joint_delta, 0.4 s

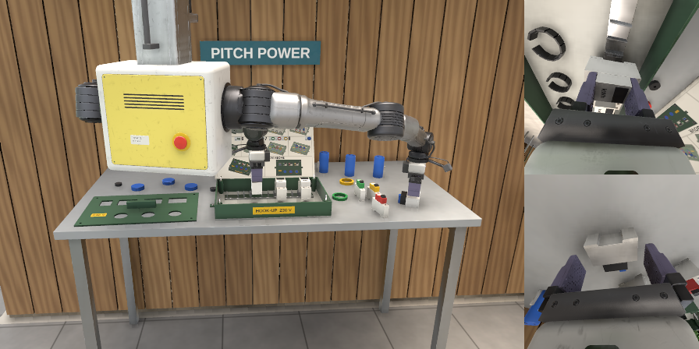R joints 71 71 -96 49 102 -68 -103, 445 -729 61, 0 0 -100, -98 19 0, 94. L joints 80 -7 -102 89 80 -79 23, 384 -163 92, -1 -1 -100, 97 25 -1, 45. Torso joints 366. Base. Camera -1077 -449 614, 93 17 -33, 18 -98 0

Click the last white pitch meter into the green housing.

L476495479483472517498490 B500500500
